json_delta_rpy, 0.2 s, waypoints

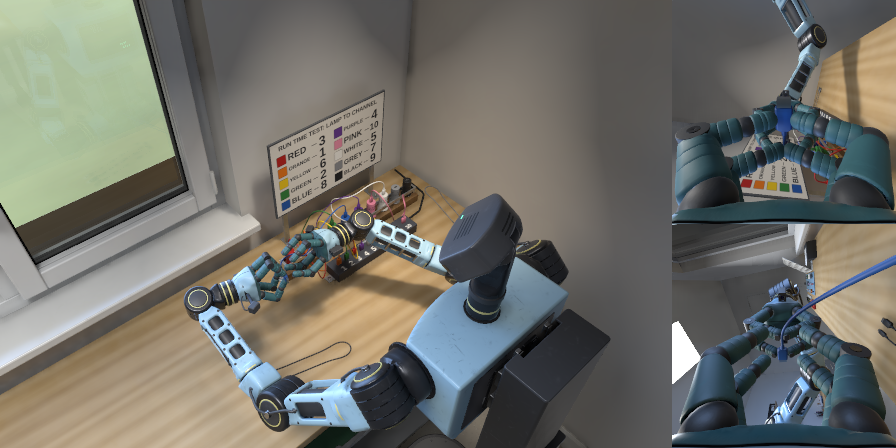R 523 113 251, 2 100 4, -17 4 -98, 31, tips 19 -23 131, 19 24 131, -19 23 131, -19 -23 131. L 503 142 258, -24 -97 1, -15 2 -99, 10, tips 19 13 108, 19 -13 108, -19 -6 109, -19 6 109. Base. Camera -267 610 1294, 55 -45 -70, -64 -77 -2

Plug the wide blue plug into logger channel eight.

{"right": {"position": {"x": 1.3, "y": 17.3, "z": 3.3}, "rotation": {"roll": 0.0, "pitch": 0.1, "yaw": -1.0}, "index": {"index_x": 0.0, "index_y": -0.6, "index_z": -0.1}}, "left": {"position": {"x": -0.1, "y": -0.2, "z": 0.0}, "rotation": {"roll": 0.1, "pitch": 0.0, "yaw": 0.0}, "grip": 0.00, "thumb": {"thumb_x": 0.0, "thumb_y": -0.9, "thumb_z": -0.4}, "index": {"index_x": 0.0, "index_y": 1.9, "index_z": -1.4}, "middle": {"middle_x": 0.0, "middle_y": 4.4, "middle_z": -2.4}, "ring": {"ring_x": 0.0, "ring_y": -4.6, "ring_z": -3.1}}}
